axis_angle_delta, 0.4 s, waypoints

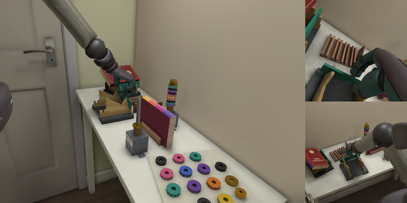R 548 210 89, 5 1 -100, 100 3 5, 14, tips 15 32 124, 23 62 125, 6 61 125, -10 41 63, -21 38 57. Camera 325 -567 414, 39 83 -40, 92 -39 8

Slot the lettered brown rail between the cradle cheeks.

position: 0.9 -0.2 1.7; rotation: 0.12 0.04 -0.99 7.8; gripper: 1.5; thumb: 0.0 -0.1 0.0; index: 0.0 0.0 -0.1; middle: 0.0 0.0 0.0; ring: 0.0 0.0 0.2; little: 0.0 0.0 0.2
